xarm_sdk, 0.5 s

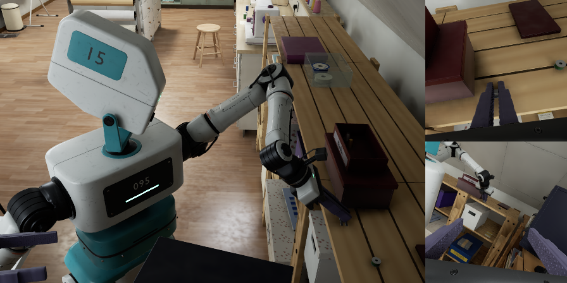R 237 -280 123, 50 86 -7, 84 -46 29, 128. L 520 369 21, 53 51 -67, 69 -72 0, 9. Camera 862 -406 730, -63 57 -53, 67 74 0
right.set_servo_cartesian([237.1, -280.3, 123.3, 103.4, -72.5, 137.1])
right.set_gripper_position(850)
left.set_servo_cartesian([519.5, 368.7, 21.5, 179.8, -47.7, 44.0])
left.set_gripper_position(59)

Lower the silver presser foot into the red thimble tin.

left.set_servo_cartesian([518.7, 371.1, 84.3, 179.9, -47.7, 44.0])
left.set_gripper_position(0)
